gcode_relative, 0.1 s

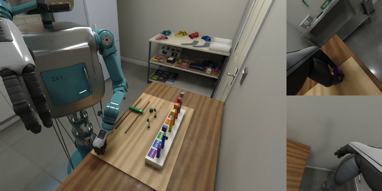R 564 -100 554, 0 0 -100, 100 0 0, 96, tips 15 -12 123, 21 106 124, 4 106 125. L 372 26 37, 0 0 -100, -51 86 0, 9, tips 15 -29 125, 15 -63 126, 6 -43 74. Base. Camera 840 -67 732, -64 47 -61, 58 82 3

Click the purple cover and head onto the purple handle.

T2 G91 G1 X0.0 Y3.0 Z7.3 A0.0 B0.0 C1.0 S0.0
T2 M100 (thumb) 1.9 -13.6 -6.9
T2 M100 (index) 3.0 13.3 -7.8
T2 M100 (middle) 1.0 1.0 -2.0
